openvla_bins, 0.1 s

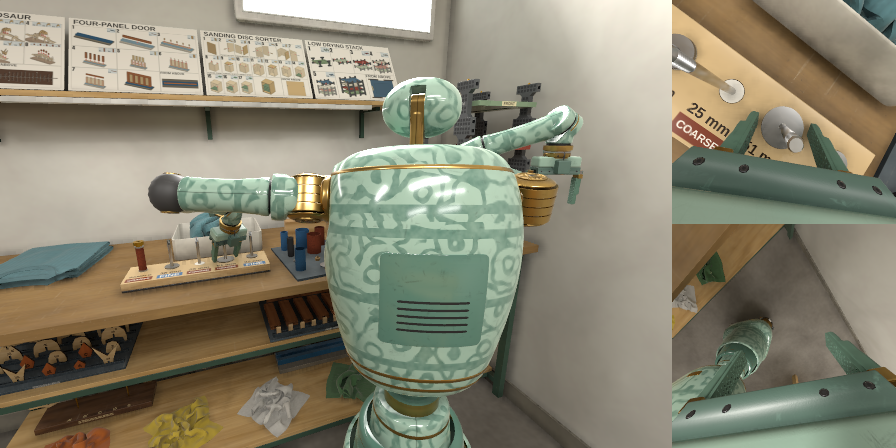R 612 -70 929, 1 97 26, 100 1 -7, 110. L -387 110 1134, -30 80 53, 71 -18 68, 68. Base. Camera 445, -1 -97 -26

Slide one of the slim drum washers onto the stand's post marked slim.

128 128 128 128 128 128 255 128 124 127 128 128 128 159 128 128 128
